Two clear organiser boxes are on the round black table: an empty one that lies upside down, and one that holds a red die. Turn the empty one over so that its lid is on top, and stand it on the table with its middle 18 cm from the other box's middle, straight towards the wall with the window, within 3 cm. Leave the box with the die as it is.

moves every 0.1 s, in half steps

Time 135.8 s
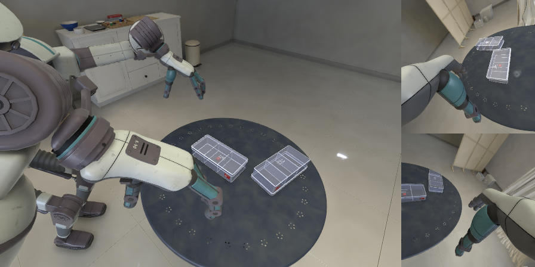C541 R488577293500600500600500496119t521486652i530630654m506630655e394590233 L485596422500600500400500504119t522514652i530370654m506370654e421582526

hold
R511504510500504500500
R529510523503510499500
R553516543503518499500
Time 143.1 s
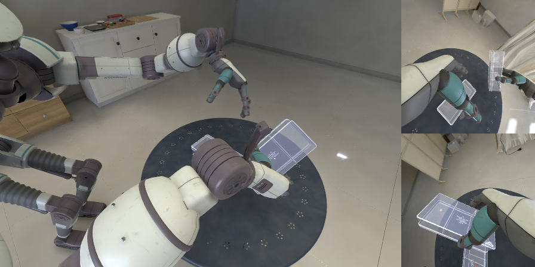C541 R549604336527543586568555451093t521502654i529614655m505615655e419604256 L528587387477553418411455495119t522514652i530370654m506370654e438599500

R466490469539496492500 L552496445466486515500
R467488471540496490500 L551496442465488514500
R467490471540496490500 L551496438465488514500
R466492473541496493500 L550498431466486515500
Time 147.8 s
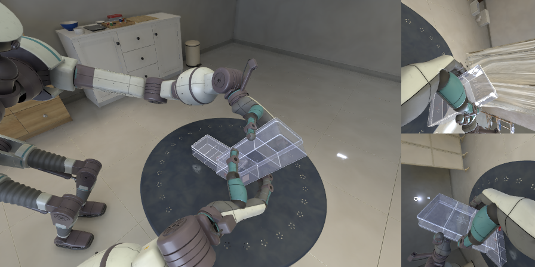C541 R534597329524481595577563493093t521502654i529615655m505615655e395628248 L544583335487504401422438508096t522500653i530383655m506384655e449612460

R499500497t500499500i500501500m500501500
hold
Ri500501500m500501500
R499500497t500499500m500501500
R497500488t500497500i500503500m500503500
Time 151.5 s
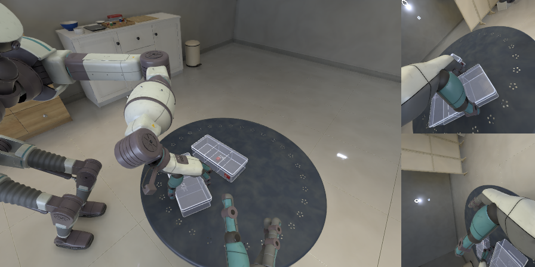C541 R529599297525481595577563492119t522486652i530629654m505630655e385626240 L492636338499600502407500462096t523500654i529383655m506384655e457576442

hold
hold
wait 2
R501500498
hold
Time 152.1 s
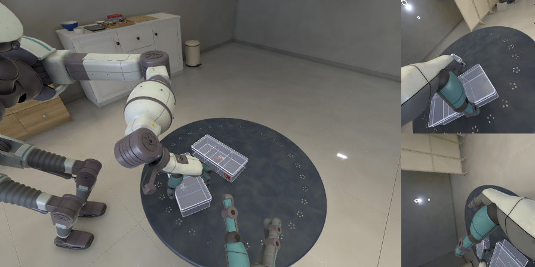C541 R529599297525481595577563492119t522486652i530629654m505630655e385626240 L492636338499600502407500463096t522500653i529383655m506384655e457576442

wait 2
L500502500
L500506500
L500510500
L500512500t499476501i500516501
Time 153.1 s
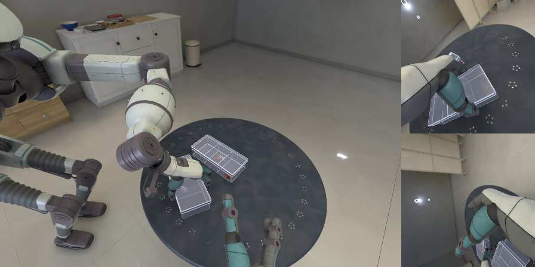C541 R529598297525481595577563492119t522486652i530629654m505630655e385626240 L492639338499600502407500462096t520500653i530384655m506384655e457578442

L500500500t502475501
hold
hold
hold
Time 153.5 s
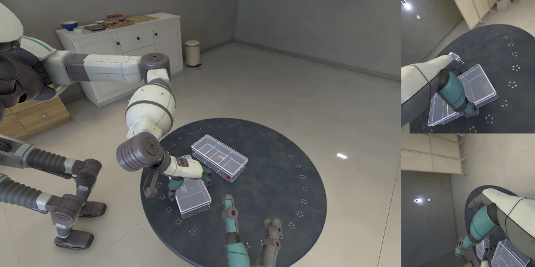C541 R530599297525481595577563492119t522486652i530629654m505630655e385626240 L492639338499600502407500463096t521500653i530384655m506384655e457578442

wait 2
L500498500t501486501i500508501m500504500
Lt500499500i500501500m500501500
Lt500501500i500499500m500499500
hold
Lt500500501i500499500m500499500
L500498500m500498500
Lt500503500i500496500m500495500
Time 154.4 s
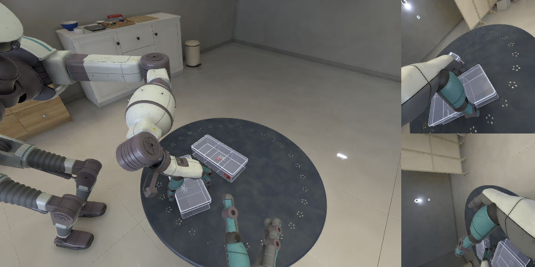C541 R529599297525481595577563492119t522486652i530629654m505630655e385626240 L492639338499600502407500463101t521504653i530381654m506383655e457578442

L500496500t501507500i500494501m500490500
L500486500t501511498i500493500m500489500
L500472500t501508498i500495499
L500448500t500503499i500496499e500458500
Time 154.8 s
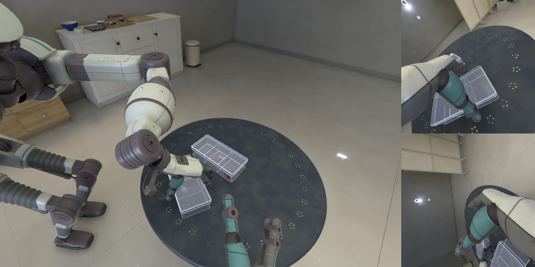C541 R530599297525481595577563492119t522486652i530629654m505630655e385626240 L492636338499600502407500463119t521513652i530375655m506371655e457577442

L500426500e499422497
L500410500e497416496
L498410499e494416499
L501426498e491420500
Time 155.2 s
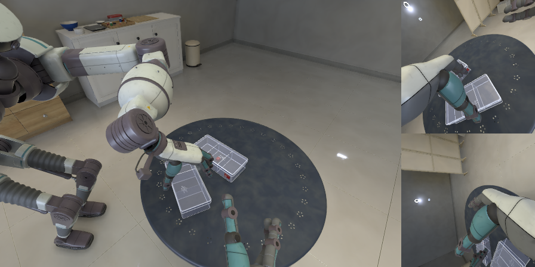C541 R529599297525481595577563492119t522486652i530629654m505630655e385626240 L491620338499600502407500463119t521514652i530372654m506370655e456562442

L503448499e492440498
L500474500e496476498
Le499494502
hold
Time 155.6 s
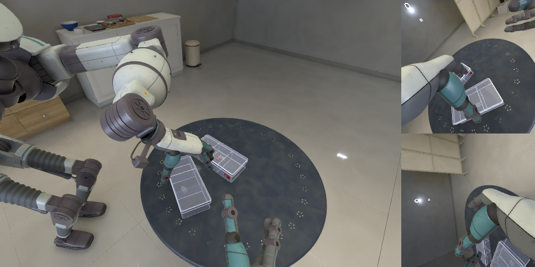C541 R529599297525481595577563492119t522486652i530629654m505630655e385626240 L492613338499600502407500463119t521514652i530372654m506370655e455554442

hold
hold
hold
L500500500
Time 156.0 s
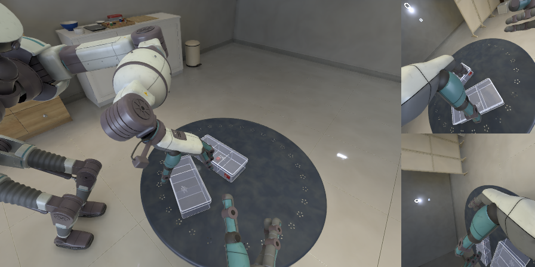C541 R529598297525481595577563492119t522486652i530629654m505630655e385627240 L492613338499600502407500463119t521514652i530372654m506370655e455554442

hold
hold
hold
hold
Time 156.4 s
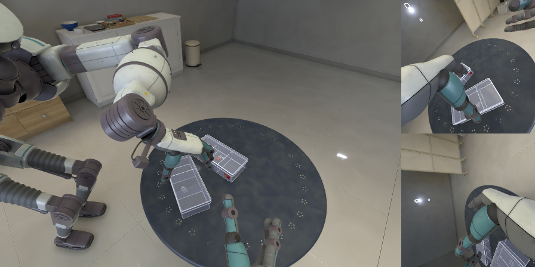C541 R529599297525481595577563492119t522486652i530629654m505630655e385627240 L492613338499600502407500463119t521514652i530372654m506370655e455554442

hold
hold
hold
hold
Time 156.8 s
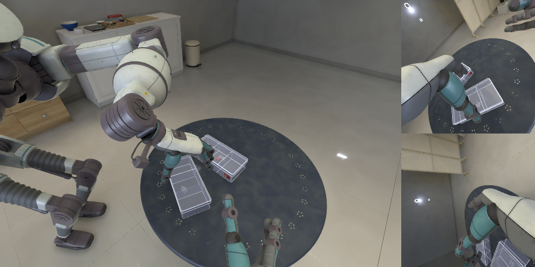C541 R529599297525481595577563492119t522486652i530629654m505630655e385627240 L492613338499600502407500463119t521514652i530372654m506370655e455554442

done
